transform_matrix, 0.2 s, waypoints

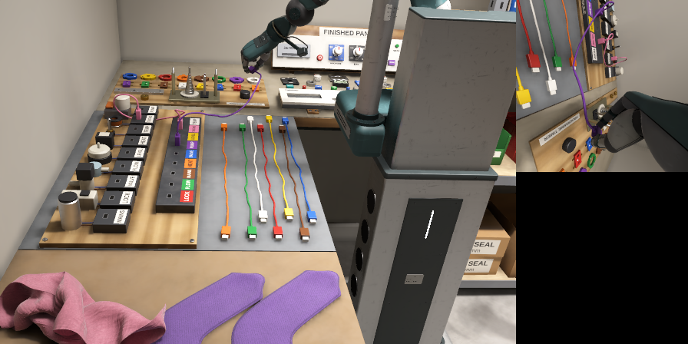R 329 411 137, 61 2 -79, -23 96 -15, 5, tips 11 34 125, 16 62 127, 7 44 64. Base. Camera -1123 523 608, 87 -9 -49, -7 -100 6
matrix: -0.755 -0.227 0.614 0.329 -0.272 0.962 0.022 0.411 -0.596 -0.150 -0.789 0.137; gripper: 0.005; thumb: 0.011 0.034 0.125; index: 0.016 0.062 0.127; middle: 0.007 0.044 0.064
base: 0.000 0.000 0.000

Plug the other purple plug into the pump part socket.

matrix: -0.756 -0.231 0.613 0.329 -0.273 0.962 0.026 0.411 -0.595 -0.148 -0.790 0.137; gripper: 0.000; thumb: 0.013 0.046 0.122; index: 0.017 0.048 0.122
base: -0.045 0.000 0.000
